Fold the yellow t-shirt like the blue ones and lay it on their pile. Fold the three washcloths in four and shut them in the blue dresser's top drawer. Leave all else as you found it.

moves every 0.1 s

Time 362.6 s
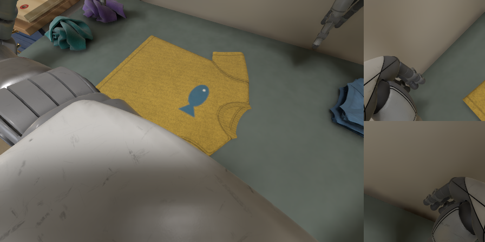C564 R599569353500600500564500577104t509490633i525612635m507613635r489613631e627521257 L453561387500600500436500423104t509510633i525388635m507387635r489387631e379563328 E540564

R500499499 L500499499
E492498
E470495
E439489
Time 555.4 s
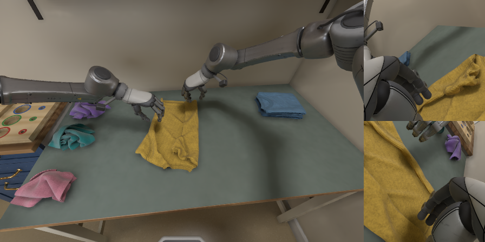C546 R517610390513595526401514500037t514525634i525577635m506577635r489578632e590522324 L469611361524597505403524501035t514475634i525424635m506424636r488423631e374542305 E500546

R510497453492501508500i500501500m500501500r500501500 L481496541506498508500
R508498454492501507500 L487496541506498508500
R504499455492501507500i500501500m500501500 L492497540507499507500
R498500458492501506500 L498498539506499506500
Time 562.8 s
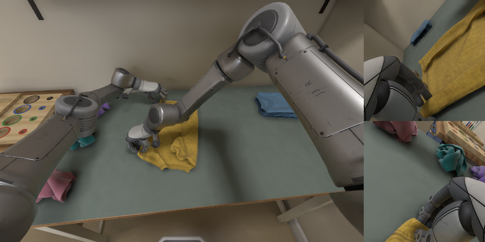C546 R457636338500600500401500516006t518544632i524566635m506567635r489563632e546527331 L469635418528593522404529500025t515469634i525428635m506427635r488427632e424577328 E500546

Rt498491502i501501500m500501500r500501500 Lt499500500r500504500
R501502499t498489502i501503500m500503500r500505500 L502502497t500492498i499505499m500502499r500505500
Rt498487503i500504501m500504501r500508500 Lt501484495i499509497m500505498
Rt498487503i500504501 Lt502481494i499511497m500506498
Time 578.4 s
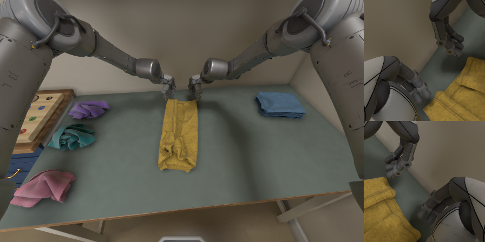C546 R517622412499600503461497592039t514523634i525579635m507578636r489579632e566519328 L483622412501600503460503408039t514477634i525422636m507422635r488421632e432521329 E500546

hold
R499505500500501500500 L500505500
R498511500 L501511501
R497514500 L502514502
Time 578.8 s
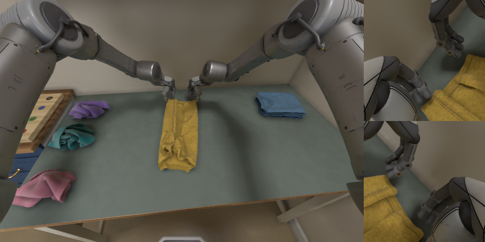C546 R517625412499600503462497592039t514523634i525579635m507578636r489579632e565521329 L484625413501600502460503408039t514477634i525422636m507422635r488421632e432523330 E500546

R497513501 L502513503e508516505
R498513500 L502512502e507515504
R498513500 L502512501e505517504
R498513500 L501513502501499500500e504519504
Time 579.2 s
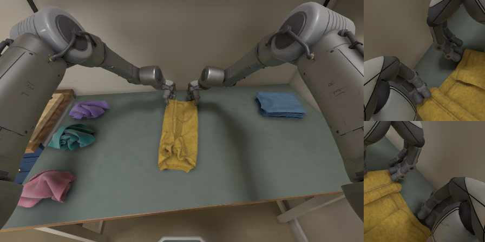C546 R516631413499600503462497592039t514523634i525579635m507578636r489579632e564526330 L484631414501600502460503408039t514477634i525422636m507422635r488421632e434528331 E500546

R498512500 L501513502
R498507500 L501507501
L501501499
hold
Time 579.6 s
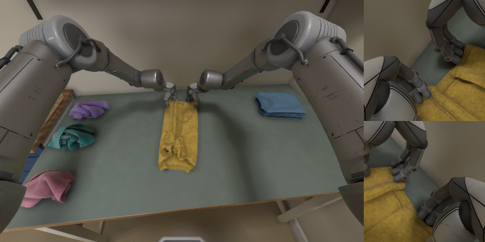C546 R515634413499600503462497592039t514523634i525579635m507578636r489579632e563530331 L485634415501600503461503408039t514477634i525422636m507422635r488421632e435532332 E500546

hold
hold
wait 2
R501498499
hold
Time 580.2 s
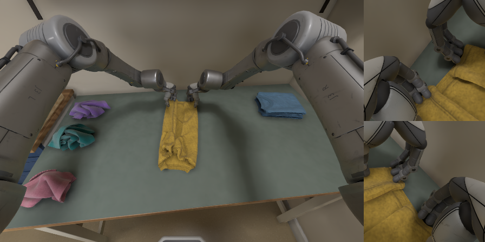C546 R516634413499600503462497592039t514523634i525579635m507578636r489579632e564530331 L485634415501600503461503408039t514477634i525422636m507422635r488421632e435531332 E500546

R500498499
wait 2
R500500499 L500500499
R500501499 L500501499
R500502499 L500501499
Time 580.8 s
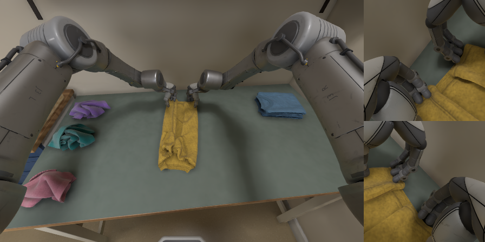C546 R515635414499600503462497592039t514523634i525579635m507578636r489579632e564530331 L485635415501600503461503408039t514477634i525422636m507422635r488421632e435532332 E500546

R500502499 L500501499
R500502499
L500501499
R500500499 L500501499
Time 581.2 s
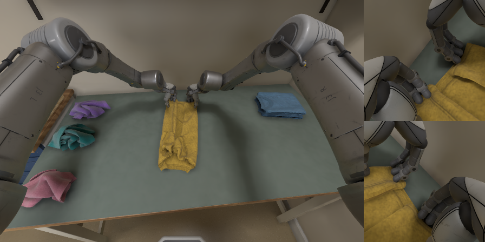C546 R515635414499600503462497592039t514523634i525579635m507578636r489579632e563531331 L485635415501600503461503408039t514477634i525422636m507422635r488421632e436533332 E500546

R500501499t500499500
L500502499
R500502499
Rr500497500 Li500501500r500503500
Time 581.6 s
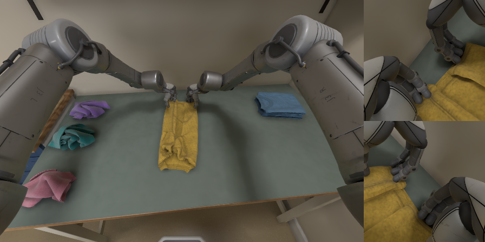C546 R515636414499600503462497592040t514523634i525579635m507578636r489579632e563531332 L485635415501600503461503408039t514477634i525422636m507422635r488421632e436533332 E500546

R500502499t501510498i500495499m500497499r500494500 Lt501491499i499506499m500502500r500506500
R500503499t502521495i499489498m500493498 L500502499t501483497i499510498m500505499r500506500
Rt503530491i499484496m500491497 Lt502477494i499513497m499507498r500504500
R500502499t502523493i499488497m500493498r500497500 L500502499t501486497i500508499r500504500
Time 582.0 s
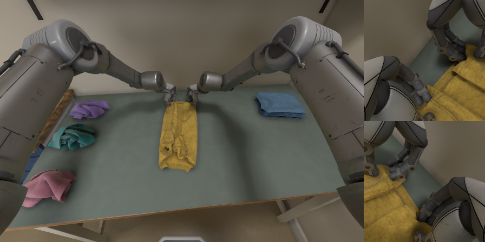C546 R515636414499600502462497592007t518545628i524566632m507571633r489574632e563532332 L485636415501600503461503408013t517460630i524433633m506427634r488428632e435533332 E500546

R500501499t499506499i500496499m500496500r500495500 Lt499498500i500502500m500503500r500504500
R500500499t497494503i500501501r500495500 L500501498t498505502m500502501r500505500
R500501499t497492504i500502502m500499501r500495500 Lt498507502i500498501
Rt497491504i500503502m500500501 L500502498t498506502r500503500
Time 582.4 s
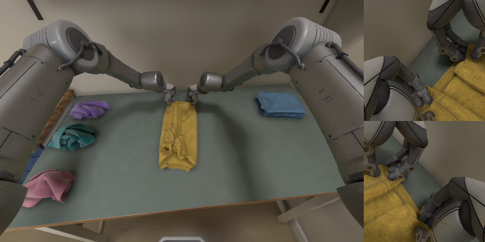C546 R515637414499600503462497592006t518544630i524565633m507568634r489568632e563532332 L485636415501600503461504408015t517462632i524434634m506429634r488433632e436534332 E500546

R500502498t498491504r500497500 Lt498506502m500501501
R500503498t498492503m500500501 L500503498i501498501r500502500
R501504498500500500500t498492503i501502501r500498500
Rt498491503i501502501r500499500 Lt499505501i501498501r500500499
Rt498488503i501505501m500503500r500504500 Lt499507501i500496500m500499500r500496500
Rt497485503i500507501m500506500r500509500 Lt498509502i500493501m500497501r500491500
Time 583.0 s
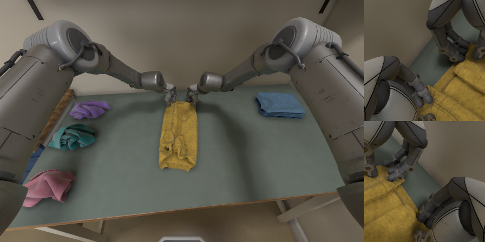C546 R515636414499600503462496592010t517542631i525567634m507569635r489566632e564532332 L485636416501600504461504408018t516465633i525433635m506429635r488434631e436534333 E500546

R500504498t497484503i500507501r500509500 Li500493501r500491500
Rt497483503i500505500 Lt498509502i500493501m500496501
Rt497482503i500502500 Lt498510502
Rt497481503 Lt498511502i501495501m501496501
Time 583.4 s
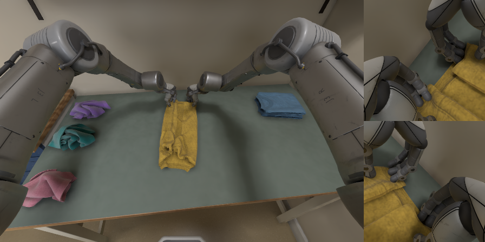C546 R515636415499600503462496592022t516536632i525575635m507574635r489575632e563532332 L485636416501600503461504408025t516467633i524427635m506427635r488425631e436534333 E500546

Rt497481503 Lt498511502m501496501
Rt498492502i500498500m500499500r500499499 L500503498t498509501i501499500m500499500r500502500
Rt499502501i500497500r500495499 Lt498509501
R501505497500500500500t501513497i499492498m500496499 Lt498509501m500501500
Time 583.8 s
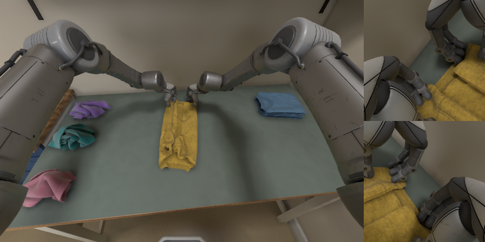C546 R515636415499600503462497592024t516533633i525573635m507573635r489573631e563532332 L485636416501600503461503408028t515470634i525425635m507425635r488426631e436534333 E500546

R501504497t502522493i499487496m500493498 Lt500499500i500502500r500502500
Rt501516495i499491498r500498500 Lt501490498i499506499m500502499r500504500
R500502500t499505499i500498500m500497500r500497500 Lt502482495i499510498m500505499
Rt498498502r500497500 Lt503472490i498515496m500508498
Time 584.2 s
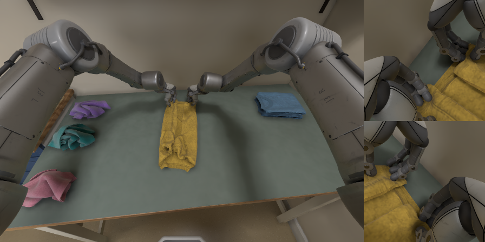C546 R515637414499600503462497592003t518547629i524564633m507567633r489569631e564532332 L485636415501600503461503408018t516464632i525430634m507427634r488430631e436534333 E500546

R500502499t498496502i500501501r500497500 Lt503473488i498515495m499509497r500502500
R500502499t498494503i501502501m500500501r500497500 Lt500486495i499509497m499507498r500502500
Rt498493503 L499502498t499496499i500505499m500503500r500503500
Rt498492503i501502501r500498500 L499502499t498501502i500502500m500499502r500503500
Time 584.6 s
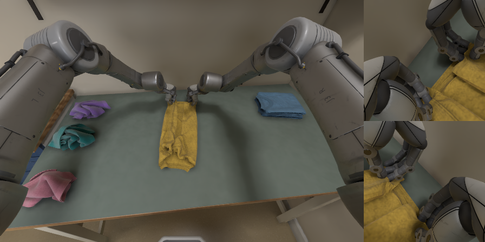C546 R515636414499600503462496592005t518545631i525566634m507567635r489565631e564532332 L485636415501600503461503408000t519450629i524436633m506435632r488432631e436534333 E500546

Rr500498500 L500503499t498505503r500503500
Rt498492503 Lt498506503i500500501r500503500
Rt498491503 L499504499t498506502r500503500
Lt498505502i500498501r500501500
Rt498490503i500501501r500502500 L499504498t498508502i501497501m501497502r500498500
Rt498489503m500501501r500505500 Lt498511502i501495501m501496502r500495500
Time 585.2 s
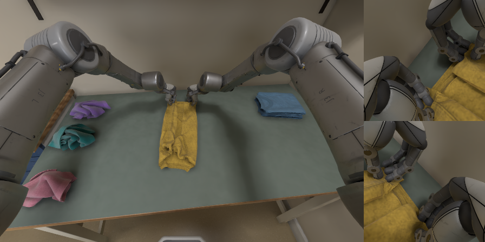C546 R515636414499600504462496592007t518544631i525567635m507567635r489564631e564532332 L485636416502600503461504408004t518456632i524437634m506435633r488436631e436534333 E500546

Rt498488503r500505500 Lt498511502r500495500
Rt497486503i500501500m500501500 L500503498t498511502i501494502m500495502
Rt497485503i500502500 Lt498511502i500494502
Rt497486504i500499500m500499500r500499500 L500504499t499506502i500496502m500497502r500502500
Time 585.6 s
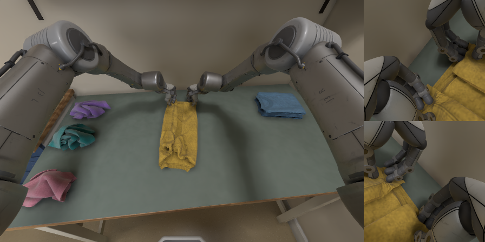C546 R515636415499600504462496592011t517541632i525568636m507568635r489569631e564532332 L485636416501600503461504408013t516463633i525435634m507434634r488431631e436534333 E500546

Rt498490503m500499500 Lt500495500i500501500m500500501r500505500
Rt499501500i499494498m500498499r500496500 Lt501485496i499506498m500503499r500505500
R501504498t500509497i499491497m500496498r500494500 L499504498t502478492i499510496m500505498r500504500
Rt501517494i498488496m500494498 L500503499t502476489i498513495m500507497r500503500
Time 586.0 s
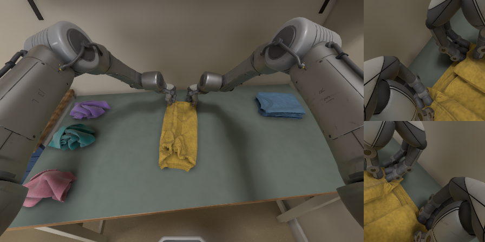C546 R515636414499600503462496592006t517542632i524563634m507566634r489565631e564532332 L485636416501600503461504408000t518452630i524438633m507436633r488436631e436534333 E500546

Rt502524489i498486494m500492497 Lt501484492
R500502499t503526487i498485494m499492497 L500503498t502479489i498514494m499506498
Rt503527486i498484493m499492497r500499500 Lt502478488i499515494m499507498r500501500
Rt503528486i498483493r500498500 L499503498t501481490i499515494
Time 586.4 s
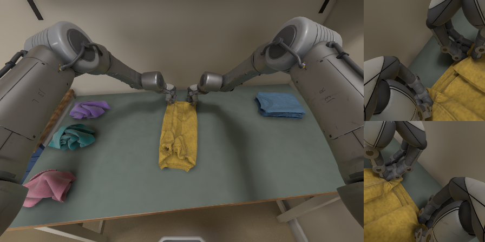C546 R515636414499600503462497592000t518545631i524561634m506562633r489562631e564532332 L485636416501600503461504408000t520447628i524439633m506440632r488438631e436534333 E500546

Rt503527487 Lt501482491r500502500
Rt502524489i499484494m500494498r500497500 L500504498t500486493i497514495m500503500r500502500
R500503499t502520491i499486495 L501505498t500490496i497512496m500501501r500502500
Rt501516494i499488496m500495499 Lt499493498i498510497m500500501r500502500
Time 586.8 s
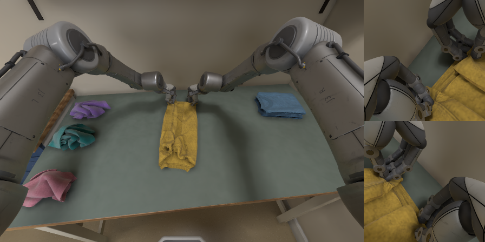C546 R516636414499600503462496592000t518546632i525562635m506562634r489559631e564532332 L485636416501600504461504408000t519447629i524439634m506443632r488440631e435534333 E500546

Rt500512496i499490497m500496499r500498500 Lt499497499i499508498m501499501
Rt501519492i498486495m500494498 Lt500493497i499510497m501500500r500502500
Rt501519492m500493497 Lt500493497i499509497
Rt503528486i497481492m500490496r500499500 L500505498t501483492i498514494m500503499
Rt503530484i496480491m500490495 Lt502476487i497518492m499505498
R500503499t504531484i496480491m499490496r500499500 Lt502476487
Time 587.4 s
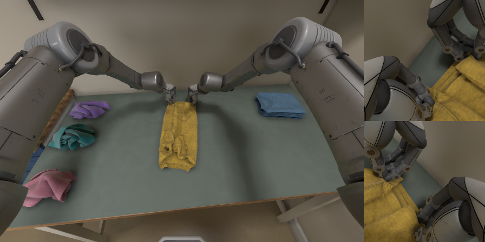C546 R516636414499600503462496592000t518546632i524560635m507559634r489557631e564532332 L485636416502600504461504408000t519447630i525440634m506444632r488443631e435534333 E500546

Rt504531484i497479491m499491496r500499500 Lt502477487i496519492m500505498r500501500
R499502500t503530483r500499500 Lt502477487
R499502499t503529484m500490496r500498500 Lt502477487i497520491
Rt503529484i500476489m500491496 Lt502476486i501522490r500501500
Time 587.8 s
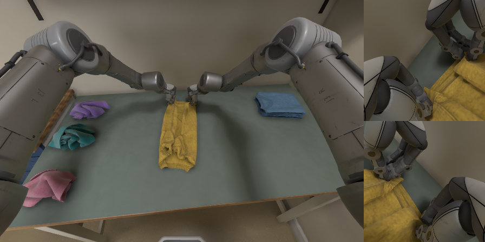C546 R515636414499600503462496592000t519549631i519562636m506558634r489556631e563532332 L485636416502600503461504408000t519447630i519438635m506448631r488444631e435534333 E500546

Rt503529484 Lt502476486
Rt503529484 Lt502476486
Rt503529484r500499500 Lt502476486
Rt503529484i494478490m500490495 Lt502476486
Rt503529484 Lt502476486
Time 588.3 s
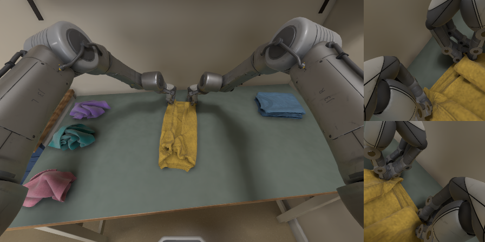C546 R515636414499600504462496592000t519550631i527560636m507559635r489555632e564532332 L485636416502600504461504408000t519447630i519438635m506448631r488444631e435534333 E500546

Rt503529484 Lt502476486m500502499
R499499498t503529484 L497503499t502476486
R499494498t503529484r500499500 L497497498499500501500t502476486
R499489497t503529484m499489495 L496492498t502476486
R500485496499500499500t503529484 L497488497t502477486
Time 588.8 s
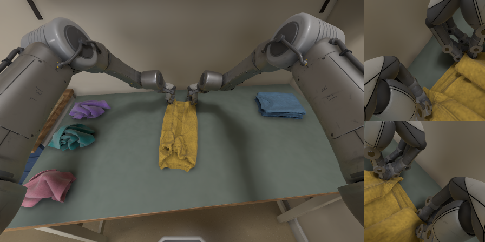C546 R515634413499600503462497592000t519550631i528560636m507559635r489554632e564530331 L484635415501600503461503408000t520446630i519438635m506448631r488444631e435532332 E500546

R500484495500500500500t503529484 L499486494t502477486
R499485494t503529484i493478490 L500486493t502477486
R500487493t503529484 L500487493501500500500t502477487
R500488493501500500500t503529483 L500488493t502477487
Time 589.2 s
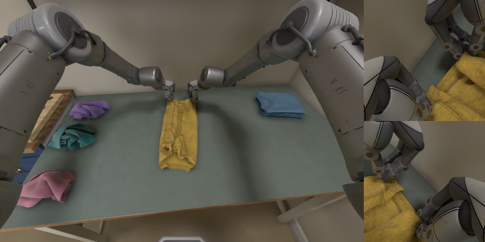C546 R515629411499600503462497592000t519550632i527560636m506559635r489554632e564523330 L484630413501600503461503408000t520446629i519438635m506448631r488444631e435526331 E500546

R499488492t503530483i494477489 L500488493501500499500t502477487
R500491492501499500500t503530483 L499490493t498509505i506502500m500496504r500504500
R500495496t503530483 Lt498508505i506504500m500497505r500501500
Rt503530483 Li505505500
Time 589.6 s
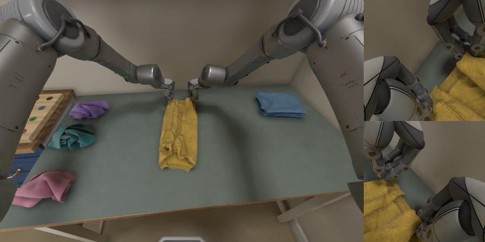C546 R515625409499600505461495592000t519550632i526560636m506559635r489554632e565519329 L484626411502600504461505408000t519449632i524437636m506447633r488447631e434521330 E500546

Rt503530483 Li501507499r500498500
R500499499t503530483 L500499499t499503501i500503499m501498501
Rt503530483 Lt500500499i499504498m501499500
Rt503530483r500499500 Lt500499499
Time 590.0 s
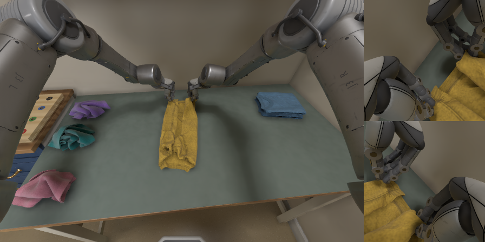C546 R515625409499600505461495592000t519550632i526560636m506559635r489554632e565519328 L484626411502600504461504408000t518450633i526439636m506447634r488445631e434521329 E500546

Rt503530483 Lt500499500i499505499
Rt503530483
Rt503530483 Lm499498501
R500500499t503530483 Lt500500499i499504498
R501506503499500500500t503530483 Lt500501499
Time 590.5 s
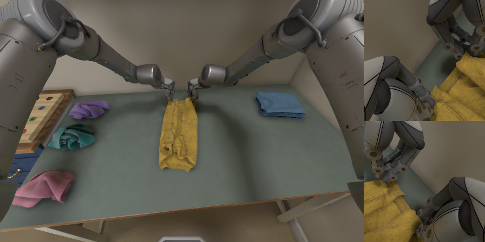C546 R515625409499600505461495592000t519550632i526560636m506559635r489553632e565519329 L484626411502600504461504408000t518450633i525440636m506447634r488445631e434521330 E500546

R502514509498500500500t503530483
R501519512t503530483 Lt500503500i499502499m500497501r500499500
R500519511t503529483 Lt499505501m500495501r500497500
R500512506t502521489i496482492m500492496r500503500 Lt498510501i500497500m500490501r500493500
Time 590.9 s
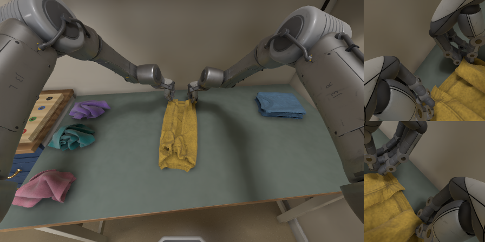C546 R515632413499600502461497592000t519550632i526560636m506559635r489553632e564529331 L484626411502600504461504408000t518452633i525441635m506446635r488444631e434521330 E500546

Rt499503498i498494497m500499499r500508500 Lt498511501i500495500m500490501r500491500
Rt498489502i498503499m500505500r500508500
Rt497486502i498504499m500506500r500509500 Li500497500
Rt497485503i498504500m500506501r500506500 Lt500501500m501500499
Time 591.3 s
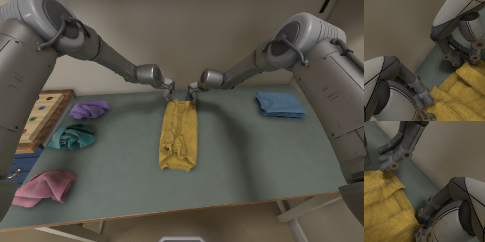C546 R515634414499600503461497592000t518545633i525561635m507561635r489560632e564530331 L484626411502600504461504408012t516464634i525436635m506435636r488435631e434521330 E500546

Rt499493501i500503500m500502500
Rt500499500i500501500
Rt500501500i500501500m500501500r500502500 Lt500502500i500498500m500497500r500498500
Rt499496500i500505500m500505500r500505500 Lt499504500i500495500m500495500r500495500
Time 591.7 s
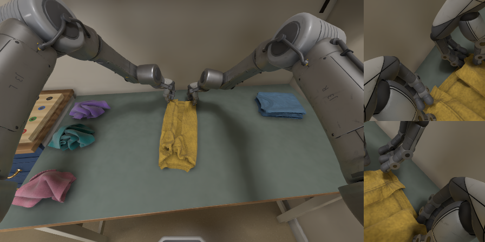C546 R515634414499600503461497592014t516535634i524565635m507566635r489566631e564530331 L484626411502600504461504408015t516465634i525434635m507434635r488434631e434521330 E500546

Rt499496500
hold
Lt500502500i500498500m500498500
Rt500498500i500502500m500502500r500502500 Lt500503500i500498500m500497500r500498500
Rr500502500 Li500498500
